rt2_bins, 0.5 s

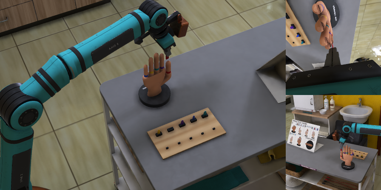R 720 397 207, 25 11 -96, -39 92 0, 0. Camera 501 -905 1480, 6 65 -75, 99 -13 -4

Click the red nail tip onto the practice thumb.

0 128 128 120 128 128 128 254
